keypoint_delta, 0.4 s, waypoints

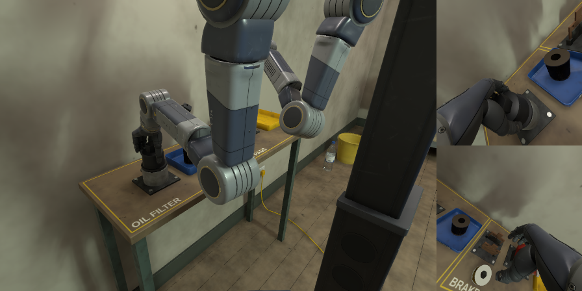R 54 277 931, 0 100 0, -73 0 68, 77, tips 15 1 125, 21 93 126, 4 93 126, -13 92 122, -28 94 108. L -214 391 722, -1 100 -1, 56 0 -83, 64, tips 17 -8 125, 22 -86 125, 4 -87 125, -13 -80 122, -27 -87 110. Base. Camera 496, 0 44 90, 100 0 0

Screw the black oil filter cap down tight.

R500500500504500497497500503t501500500i500500500m500500500r500500500l500500500 L497500496439499502565501498t500470496i499520498m500512498r500503500l500499500 B500500500
